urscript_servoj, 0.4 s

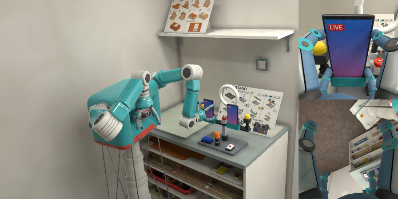R joints 87 62 -37 128 123 -112 4, 285 -209 387, 0 0 -100, 0 100 0, 126, tips 0 -73 123, 72 0 123, 0 72 123, -72 0 123. L joints 114 15 -145 118 -87 105 141, 368 353 228, 23 97 0, 69 -17 71, 98, tips 0 56 124, 55 0 123, 0 -56 123, -55 0 123. Torso joints 502. Base. Camera 1040 -1264 961, -53 78 -34, 84 53 -11
servoj([1.5224, 1.0803, -0.6513, 2.2316, 2.1483, -1.9568, 0.0710]) # right
rq_move(0) # right
set_thumb([0.000, -0.073, 0.123]) # right
set_index([0.072, 0.000, 0.123]) # right
set_middle([0.000, 0.072, 0.123]) # right
set_ring([-0.072, 0.000, 0.123]) # right
servoj([1.9917, 0.2697, -2.5240, 2.0617, -1.5112, 1.8307, 2.4657]) # left
rq_move(56) # left
set_thumb([0.000, 0.056, 0.124]) # left
set_index([0.055, 0.000, 0.123]) # left
set_middle([0.000, -0.056, 0.123]) # left
set_ring([-0.055, 0.000, 0.123]) # left
set_torso([0.502])
set_base([0.000, 0.000, 0.0000])

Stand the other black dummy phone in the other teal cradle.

servoj([1.9914, 0.2659, -2.5190, 2.0589, -1.5064, 1.8332, 2.4643]) # left
rq_move(37) # left
set_thumb([0.000, 0.062, 0.123]) # left
set_index([0.061, 0.000, 0.123]) # left
set_middle([0.000, -0.061, 0.123]) # left
set_ring([-0.061, 0.000, 0.123]) # left
set_base([0.000, 0.000, 0.0003])
